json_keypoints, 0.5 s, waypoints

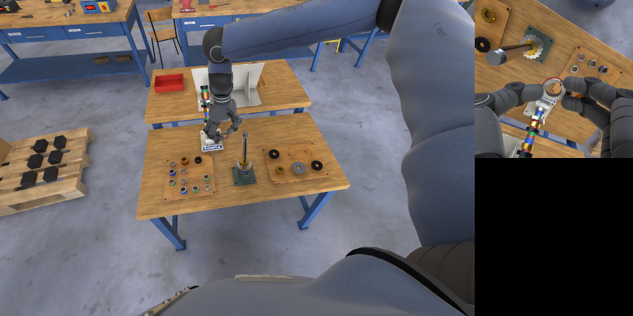R 717 -72 318, 1 1 -100, -39 92 1, 25, tips 0 -26 159, 15 21 160, -15 22 160. Base. Head -11 52. Camera 133 -19 928, 60 -11 -80, -18 -98 0
{"arm": {"points": [715.8, -73.1, 437.5, 726.0, -92.2, 317.4, 708.5, -51.2, 317.7], "thumb": [0.0, -25.7, 158.7], "index": [15.2, 21.2, 160.2], "middle": [-15.2, 21.5, 160.2]}, "base": [0.0, 0.0, 0.000], "head": [-0.185, 0.913]}

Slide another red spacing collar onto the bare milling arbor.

{"arm": {"points": [721.1, -151.2, 481.9, 729.6, -163.1, 361.8, 713.5, -138.2, 361.9], "thumb": [0.0, -21.7, 156.8], "index": [15.2, 18.3, 159.1], "middle": [-15.2, 17.6, 158.7]}}
